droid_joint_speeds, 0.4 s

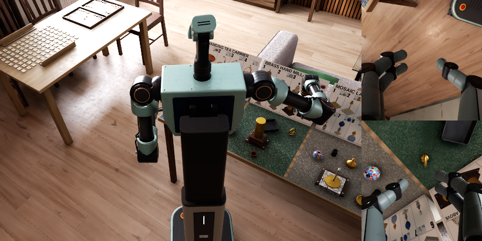R joints -9 61 83 62 -78 -25, 373 -574 201, -1 1 -100, 95 32 0, 41, tips 0 -30 145, 12 28 146, -12 28 146. L joints -19 2 124 -4 -97 13, 339 269 189, 13 11 -99, -97 -21 -15, 44, tips 0 31 146, 12 -30 147, -12 -30 147. Torso joints 931. Base. Camera -924 49 1546, 69 3 -73, -1 -100 -5

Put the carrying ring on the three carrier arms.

[0.40, -0.66, -0.73, -0.61, 0.18, -0.51, 0.67, 0.000, 0.000, 0.000, 0.000, 0.000, 0.000, 0.000, 0.000, 0.000, 0.00, 0.00, 0.00, 0.00, 0.00, 0.00, 0.65, 0.000, 0.000, 0.000, 0.000, 0.000, 0.000, 0.000, 0.000, 0.000, 0.000, 0.000, 0.000, 0.000]
